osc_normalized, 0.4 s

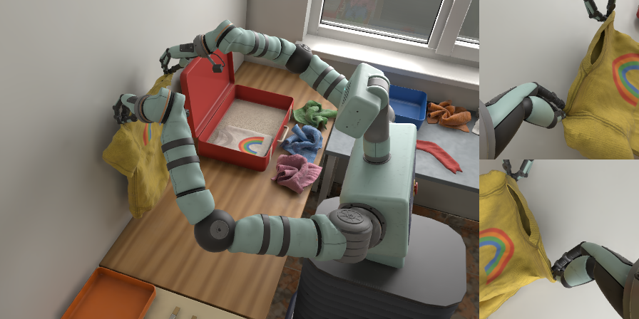R 710 -90 456, 47 0 -88, 80 43 42, 0, tips 11 38 103, 18 46 105, 2 45 104. L 709 167 456, 47 0 -89, -80 42 -42, 0, tips 11 -40 101, 19 -46 105, 2 -42 103. Base. Camera 151 958 1171, 22 -71 -67, -94 -34 4

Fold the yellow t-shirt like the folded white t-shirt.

[0.000, 0.000, 0.000, 0.000, 0.000, 0.000, 1.00, 0.000, 0.000, 0.000, 0.000, 0.000, 0.000, 0.000, 0.000, 0.000, 0.000, 0.000, 0.000, 0.000, 0.000, 0.000, 1.00, 0.000, 0.000, 0.000, 0.000, 0.000, 0.000, 0.000, 0.000, 0.000, 0.000, 0.000, 0.000]
